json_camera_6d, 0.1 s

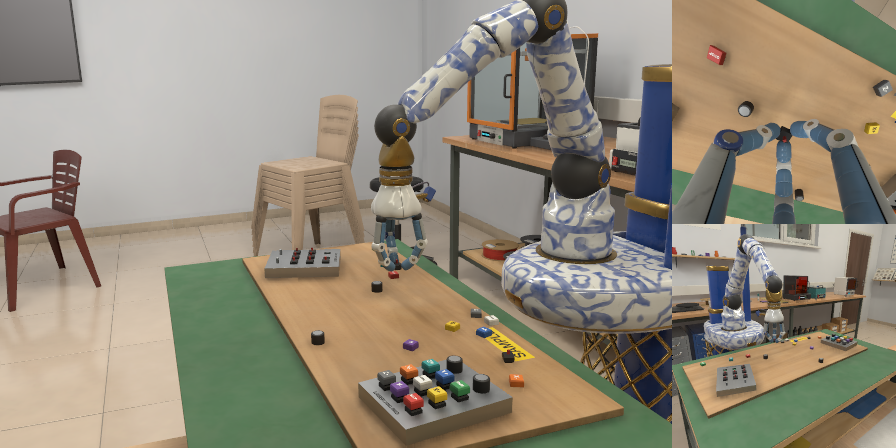R 112 71 1190, 3 97 25, 19 24 -95, 14, tips 0 -14 146, 15 8 146, -13 7 146. Base. Camera 462, -4 -97 -25
{"arm": {"position": [0.112, 0.071, 1.190], "rotation": [0.982, -0.074, 0.175, 0.188, 0.237, -0.953], "gripper": 0.014, "thumb": [0.000, -0.014, 0.146], "index": [0.015, 0.008, 0.146], "middle": [-0.013, 0.007, 0.146]}, "base": [0.000, 0.000, 0.000]}

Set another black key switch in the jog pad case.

{"arm": {"position": [0.076, 0.059, 1.242], "rotation": [0.991, -0.060, 0.117, 0.128, 0.250, -0.960], "gripper": 0.000, "thumb": [0.000, -0.009, 0.144], "index": [0.008, 0.005, 0.142], "middle": [-0.006, 0.004, 0.142]}, "base": [0.000, 0.000, 0.000]}
